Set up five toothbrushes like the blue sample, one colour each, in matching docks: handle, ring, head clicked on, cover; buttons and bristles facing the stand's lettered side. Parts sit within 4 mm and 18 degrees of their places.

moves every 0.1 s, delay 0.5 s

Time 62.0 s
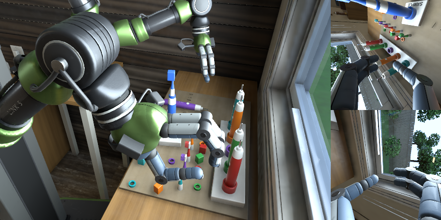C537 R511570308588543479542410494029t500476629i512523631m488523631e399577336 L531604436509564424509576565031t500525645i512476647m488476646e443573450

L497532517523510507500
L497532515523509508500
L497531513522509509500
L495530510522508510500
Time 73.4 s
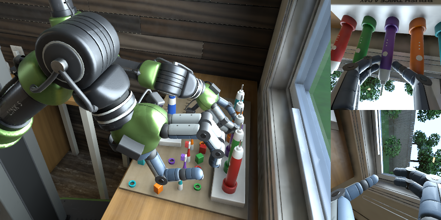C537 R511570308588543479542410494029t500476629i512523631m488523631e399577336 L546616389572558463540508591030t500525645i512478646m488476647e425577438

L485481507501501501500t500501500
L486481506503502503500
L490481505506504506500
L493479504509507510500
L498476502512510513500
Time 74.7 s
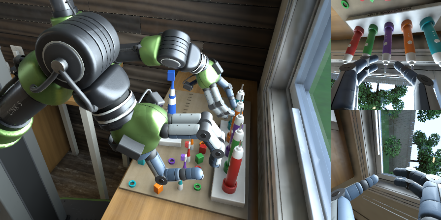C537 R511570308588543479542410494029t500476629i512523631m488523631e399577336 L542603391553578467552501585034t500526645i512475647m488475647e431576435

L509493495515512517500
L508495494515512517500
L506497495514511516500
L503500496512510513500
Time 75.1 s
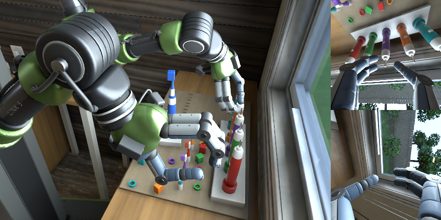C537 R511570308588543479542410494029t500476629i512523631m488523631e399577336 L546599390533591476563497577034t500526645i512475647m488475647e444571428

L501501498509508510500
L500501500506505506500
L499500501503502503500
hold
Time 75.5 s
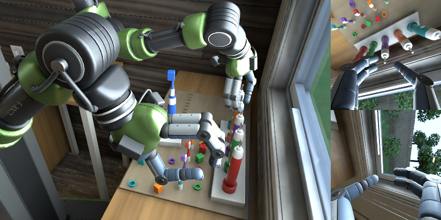C537 R511570308588543479542410494029t500476629i512523631m488523631e399577336 L548598389512599490574498568034t500526645i512475647m488475647e456565421

hold
hold
L500503500500497500500
L500508500500495500500
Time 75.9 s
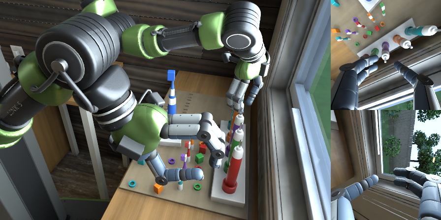C537 R511570308588543479542410494029t500476629i512523631m488523631e399577336 L549598388501600500579500561034t500526645i512475647m488475647e461561418

L500516500500495500500
L499522501
L499525501500498500500
L499525501
L499521501
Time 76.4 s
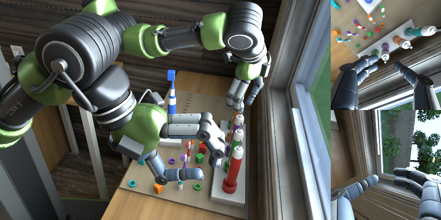C537 R511570308588543479542410494029t500476629i512523631m488523631e399577336 L549599388500600500579500562034t500526645i512475647m488475647e461561418

L499516501
L499509501
hold
L499501501
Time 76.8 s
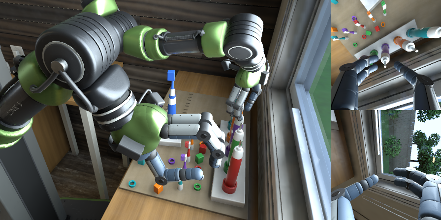C537 R511570308588543479542410494029t500476629i512523631m488523631e399577336 L549605388500600500576500565034t500526645i512475647m488475647e461561418

hold
hold
hold
Lt500495500i500505500m500505500
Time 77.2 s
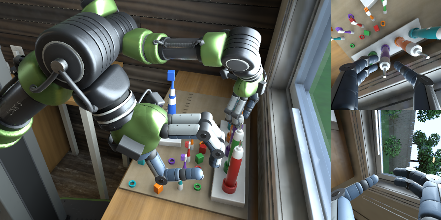C537 R511570308588543479542410494029t500476629i512523631m488523631e399577336 L549611388500600500576500565034t500526645i512475647m488475647e460561418

hold
Lt500495500i500505500m500505500
Lt500495500i500505500m500505500
Lt500495500i500505500m500505500
Lt500495500i500505500m500505500
Lt500495500i500505500m500505500
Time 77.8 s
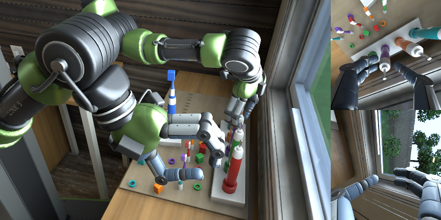C537 R511570308588543479542410494029t500476629i512523631m488523631e399577336 L549611388500600500576500565031t500525645i512477647m488476647e460561418

Lt500499500i500501500m500505500
Lt500499500i500501500m500501500
Lt500496499i500503499m500503499
Lt500492497i500506498m500504498
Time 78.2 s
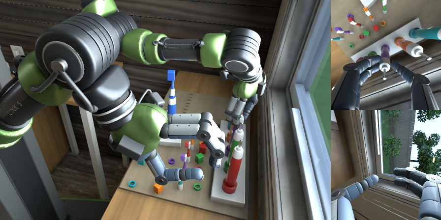C537 R511570308588543479542410494029t500476629i512523631m488523631e399577336 L549611388500600500576500565019t500518645i512483647m488482647e460561418

hold
L499499500500504500500i500506498m500505498
L499499500500512500500
L499499500500519500500m500506498
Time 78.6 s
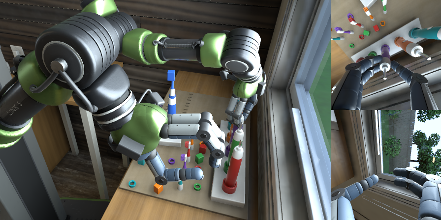C537 R511570308588542479542410494029t500476629i512523631m488523631e399577336 L549611388500600500576500565017t500518646i512484647m488484647e460561418

L499499501500523499500
L499499501500520499500
Lt500493498i500507498
hold
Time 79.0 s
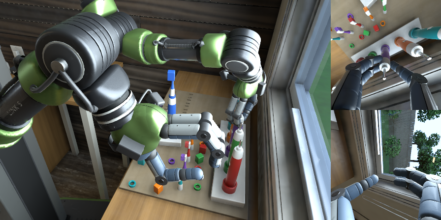C537 R511570308588543479542410494029t500476629i512523631m488523631e399577336 L549611388500600500577500564014t500516645i512484647m488485647e460562419

L499499500500502500500
Lt500492497m500506498
hold
Lt500494498i500505498m500505498
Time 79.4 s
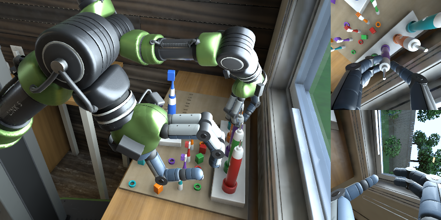C537 R511570308588542479542410494029t500476629i512523631m488523631e399577336 L549611388500600501589500545014t500516645i512484647m488485647e457564421

L499499501t500498499i500502499m500502499
Lt500501500i500499500m500499500
Lt500502500i500498500m500498500
Lt500503500i500497500m500496500
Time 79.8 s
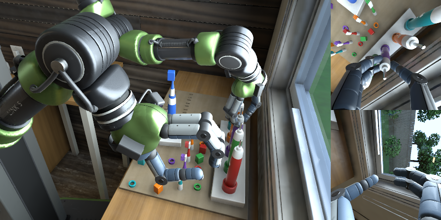C537 R511570308588543479542410494029t500476629i512523631m488523631e399577336 L549611388500600501591500542014t500516645i512485647m488485647e457564421

Lt500504500i500496500m500495500
Lt500508500i500492500m500492500
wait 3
L499498501
L498489501
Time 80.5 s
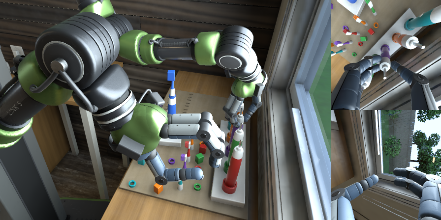C537 R511570308588543479542410494029t500476629i512523631m488523631e399577336 L549611388500600501591500542023t500520646i512481647m488480647e457564421

L498479501
L498469500
L499464500
L499460500
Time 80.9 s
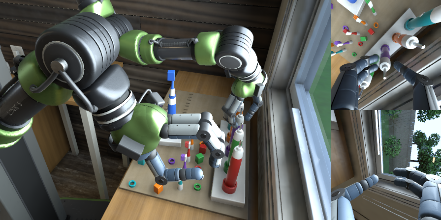C537 R511570308588543479542410494029t500476629i512523631m488523631e399577336 L549611388500600501591500542034t500526646i512475647m488475647e457564421

L498456500
L494449498
L488445496
L478451493
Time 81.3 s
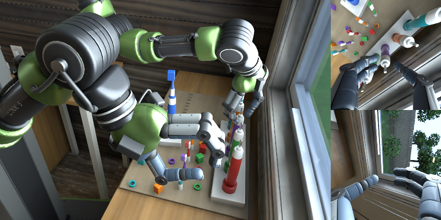C537 R511570308588542479542410494029t500476629i512523631m488523631e399577336 L549605388500600501591499542034t500526646i512475647m488475647e458563421

L470464491
L465486492
L466505493
L477523498
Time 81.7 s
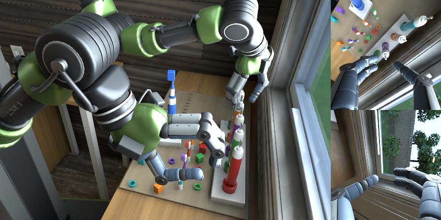C537 R511570308588543479542410494029t500476629i512523631m488523631e399577336 L548588387501600501591499542034t500526646i512475647m488475647e460562419

L492534502
L513539507
L530538511
L538529512
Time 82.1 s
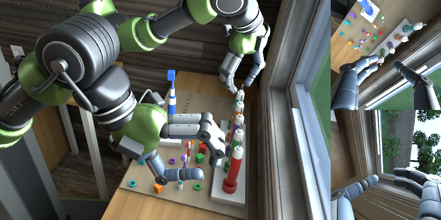C537 R511570308588542479542410494029t500476629i512523631m488523631e399577336 L540580384501600501591499542034t500526646i512475647m488475647e456563418

L535519510
L524509507
L511504504
hold
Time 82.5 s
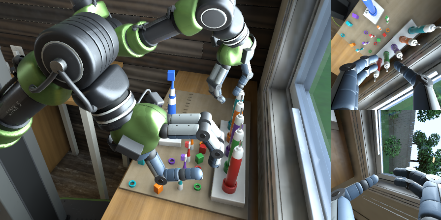C537 R511570308588542479542410494029t500476629i512523631m488523631e399577336 L538590385500600501591500542034t500526646i512475647m488475647e454565420

hold
hold
hold
Lt500502501i500498501m500498501
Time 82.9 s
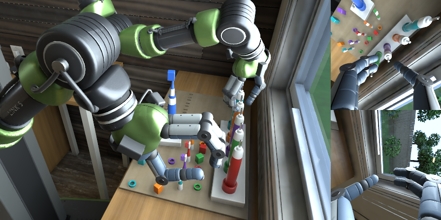C537 R511570308588543479542410494029t500476629i512523631m488523631e399577336 L549597388500600501591500542034t500526646i512475647m488475647e459563420

Lt500514503i500486503m500486503
Lt500532503i500469503m500469503
Lt500540501i500458500m500458500
Lt500535497i500465497m500465497
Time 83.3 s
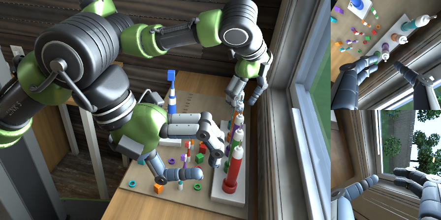C537 R511570308588542479542410494029t500476629i512523631m488523631e399577336 L549597388500600501591500542034t500526646i512475647m488475647e459563420

Lt500522496i500478496m500477496
Li500490497m500490497
hold
hold
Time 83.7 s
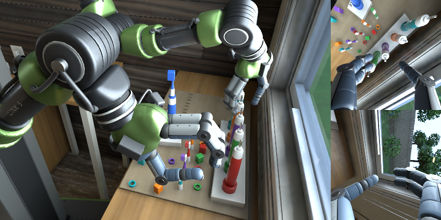C537 R511570308588543479542410494029t500476629i512523631m488523631e399577336 L549597388500600501591500542088t500553650i512448651m488449651e459563420

L498495500500499500500t500492500i500508500m500508500
L497491500500498500500t500488500i500512500m500512500
L494486500500496500500m500511500
L491484499500496500500t500490499i500510499m500510499
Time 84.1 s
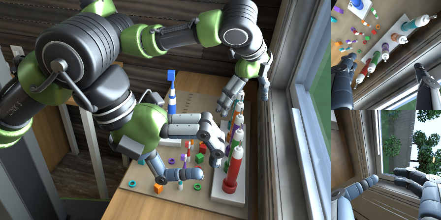C537 R511570308588543479542410494029t500476629i512523631m488523631e399577336 L549597388500600501591500542126t500575646i512426647m488426647e459563420

L486484498499495500500t500490499i500510499m500511499
L481485498499495500500t500489500i500511500m500511500
L476489498500495500500t500488500i500512500m500512500
L473492498500495500500t500488498i500512497m500513496
L470496498500495500500t500488494i500512493m500512492
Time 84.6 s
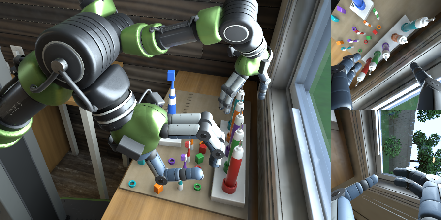C537 R511570308588543479542410494029t500476629i512523631m488523631e399577336 L548594388500600501589500545106t500562646i512439647m488439647e459562419

L468501499500494500500t500488488i500513487m500513486
L468505499500494500500t500487486i500512487m500512488
L468509499500495500500t500489489i500511490m500511491
L470512500500495500500t500489494i500510495m500510496
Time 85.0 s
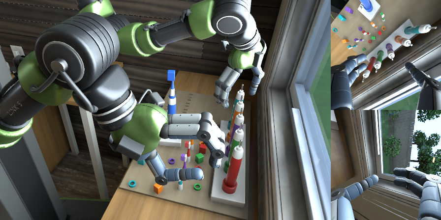C537 R511570308588543479542410494029t500476629i512523631m488523631e399577336 L541590387500600500587499550078t500548645i512453646m488454646e456564419

L470515500500496501500t500490498i500509499m500509499
L471517501500496501500t500494500i500505500m500505500
L473519501500496500500t500495500i500505500m500505500
L474521501500496500500t500498499i500502499m500501499
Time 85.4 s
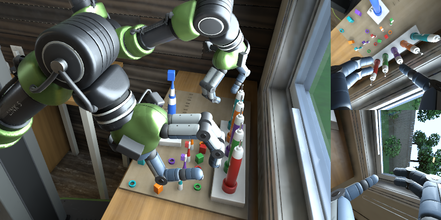C537 R511570308588543479542410494029t500476629i512523631m488523631e399577336 L530591386501600500583499556043t500531631i512471631m488471631e450567421

L476523501500496500500t500496498i500503499m500503499
L477524501500496500500t500499500i500501500m500501500
L478525501500496500500t500497499i500502500m500502500
L479526501500496500500t500501501i500500501m500499501
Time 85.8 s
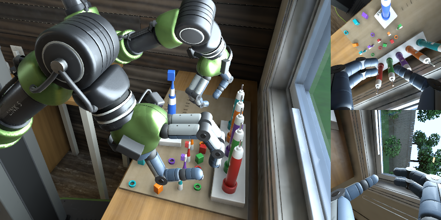C537 R511570308588543479542410494029t500476629i512523631m488523631e399577336 L522596386500600500581500559029t500524630i512477631m488478631e443571423

L481526501500496500500t500500501i500501500m500500501
L482527501500496500500
L483528501500496500500
L484529501500496500500
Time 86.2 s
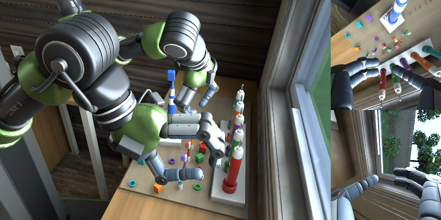C537 R511570308588543479542410494029t500476629i512523631m488523631e399577336 L515604386501600500578499563024t500521629i512479630m488480630e436573426

L485529500500496500500
L487529500499496500500
L487530500499495500500
L489531499499495500500
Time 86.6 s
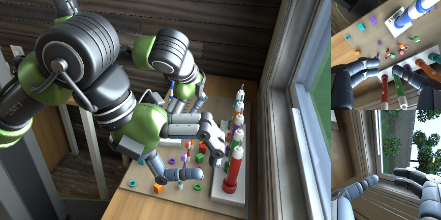C537 R511570308588543479542410494029t500476629i512523631m488523631e399577336 L509613386501600500575499566024t500521630i512480630m488480631e432575429

L490531499500496500500
L492531499500496500500
L493531499500496500500
L495529499500496500500
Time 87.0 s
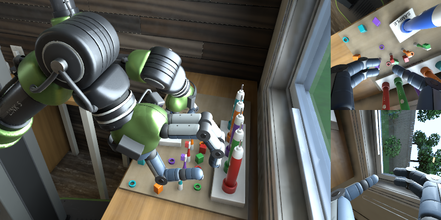C537 R511570308588543479542410494029t500476629i512523631m488523631e399577336 L505622386500600500572500569024t500521630i512480630m488480631e429576431

L496527499500496500500
L497523499500497500500
L498520499500497500500
L498516500
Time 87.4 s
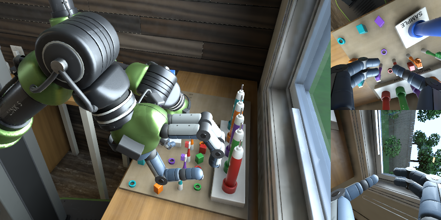C537 R511570308588543479542410494029t500476629i512523631m488523631e399577336 L503633385500600500569500573024t500521630i512480630m488480631e428576432

L499512500500498500500
L499507500
hold
hold
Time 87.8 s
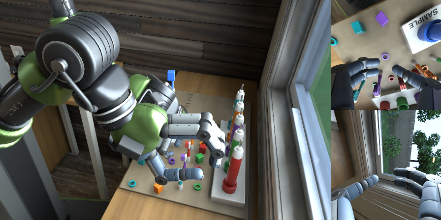C537 R511570308588543479542410494029t500476629i512523631m488523631e399577336 L502641385500600500566500575024t500521630i512480630m488480631e428576431

hold
L499505501499500499500
L499512501
L499518502
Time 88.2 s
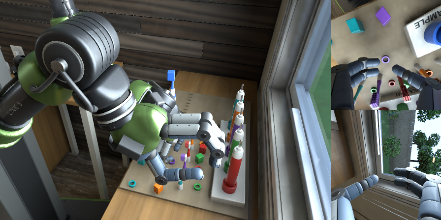C537 R511570308588543479542410494029t500476629i512523631m488523631e399577336 L502644385500600501564500577024t500521630i512480630m488480631e429575430

L499520501
L500518501
L500515500
L499509501
hold
